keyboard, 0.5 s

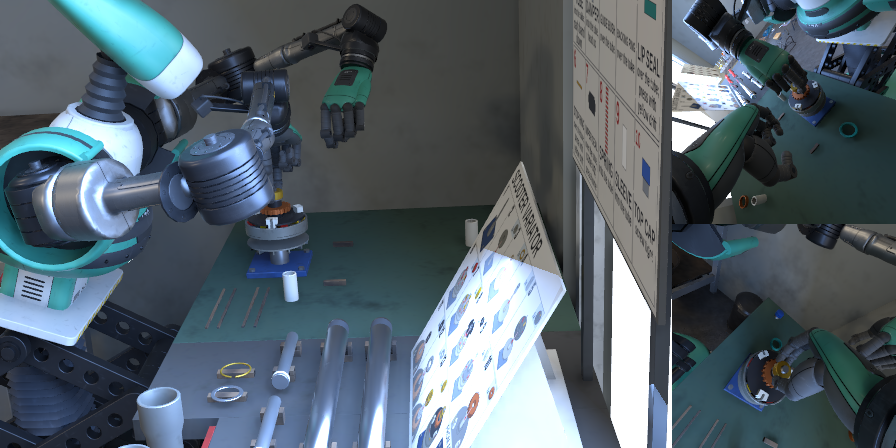R -142 491 1647, 0 100 0, 0 0 100, 21, tips 16 28 124, 23 63 124, 5 66 125, -10 43 56, -22 41 51. L -23 452 1753, 1 100 1, 41 -1 91, 15, tips 17 -25 106, 17 -68 107, 6 -43 74, -10 -40 66, -22 -39 59. Base. Camera 626, -2 32 95, 100 7 0

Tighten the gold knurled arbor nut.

R> z16 thumb -3 -17 2 index 0 13 2 middle 0 12 1 ring 0 -2 3 little 0 -1 2
